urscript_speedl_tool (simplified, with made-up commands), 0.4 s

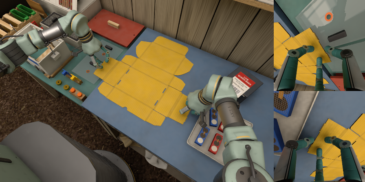R 191 702 276, -17 98 11, -82 -20 54, 34, tips 0 -25 147, 22 12 147, -21 12 147. L -219 702 544, 24 96 -17, -80 30 52, 34, tips 0 25 147, 22 -12 147, -22 -12 147. Base. Camera 1524, -5 88 47, 100 5 0

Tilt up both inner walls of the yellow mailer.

right: speedl(in_tool([0.000, 0.037, 0.008, 0.01, 0.00, 0.00]), a=5)
right: rq_move(193)
right: set_thumb([0.000, 0.000, 0.000])
right: set_index([0.000, 0.000, 0.000])
right: set_middle([0.000, 0.000, 0.000])
left: speedl(in_tool([0.001, -0.033, 0.011, -0.01, 0.00, 0.00]), a=5)
left: rq_move(193)
left: set_thumb([0.000, 0.000, 0.000])
left: set_index([0.000, 0.000, 0.000])
left: set_middle([0.000, 0.000, 0.000])
set_base([0.000, 0.000, 0.000])
